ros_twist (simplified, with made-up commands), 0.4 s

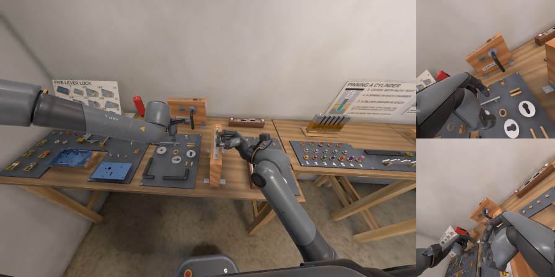R 504 -64 231, 23 97 -8, 93 -25 -28, 0, tips 17 37 108, 24 51 109, 6 44 69, -13 41 61. L 608 120 164, 0 0 -100, -99 -12 0, 25, tips 17 -18 123, 26 -75 125, 6 -44 74, -13 -40 67. Base. Camera 131 -6 612, 70 -5 -71, -7 -100 0

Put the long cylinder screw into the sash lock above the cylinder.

right_twist: {linear: {x: 0.001, y: 0.002, z: -0.018}, angular: {x: 0.02, y: -0.02, z: 0.02}}
right_gripper: {position: 0.000}
right_thumb: {thumb_x: 0.000, thumb_y: 0.000, thumb_z: 0.000}
right_index: {index_x: 0.000, index_y: 0.000, index_z: 0.000}
right_middle: {middle_x: 0.000, middle_y: 0.000, middle_z: 0.000}
right_ring: {ring_x: 0.000, ring_y: 0.000, ring_z: 0.000}
left_twist: {linear: {x: 0.000, y: 0.000, z: 0.000}, angular: {x: 0.00, y: 0.00, z: 0.00}}
left_gripper: {position: 0.026}
left_thumb: {thumb_x: 0.000, thumb_y: 0.000, thumb_z: 0.000}
left_index: {index_x: 0.000, index_y: 0.000, index_z: 0.000}
left_middle: {middle_x: 0.000, middle_y: 0.000, middle_z: 0.000}
left_ring: {ring_x: 0.000, ring_y: 0.000, ring_z: 0.000}
cmd_vel: {linear: {x: 0.000, y: 0.000}, angular: {z: 0.000}}
